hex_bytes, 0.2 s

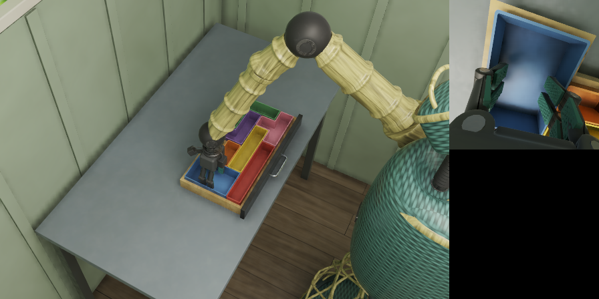R -12 1503 1027, 1 100 0, 48 0 88, 65. Camera 1553, 2 80 61, 100 -2 0

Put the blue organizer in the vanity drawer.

8007FD80A800800800757
